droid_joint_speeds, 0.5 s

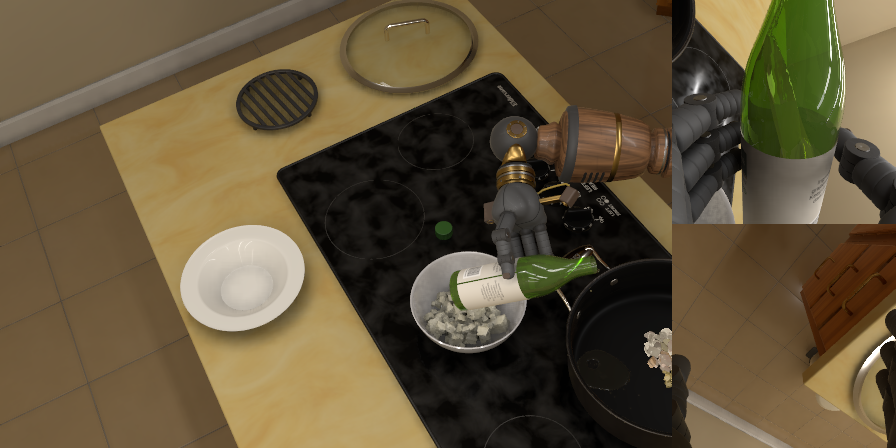R joints 53 0 62 0 -114 -90, 699 -236 1115, 0 0 -100, 0 100 0, 126, tips 0 -75 145, 23 74 147, 0 74 147, -23 74 147. L joints 27 30 67 129 95 58, 513 721 1122, -25 94 -22, 39 31 87, 54, tips 0 39 144, 23 -33 146, 0 -33 147, -23 -33 147. Torso joints 916. Camera 374 1455 2244, 31 -54 -79, -93 -33 -14

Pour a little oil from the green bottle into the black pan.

[0.00, 0.00, 0.00, 0.00, 0.00, 0.00, 0.00, 0.000, 0.000, 0.000, 0.000, 0.000, 0.000, 0.000, 0.000, 0.000, 0.000, 0.000, 0.000, 0.09, -0.29, -0.02, -0.39, -0.17, -0.63, 0.69, 0.000, 0.000, 0.000, 0.000, 0.000, 0.000, 0.000, 0.000, 0.000, 0.000, 0.000, 0.000, 0.000]
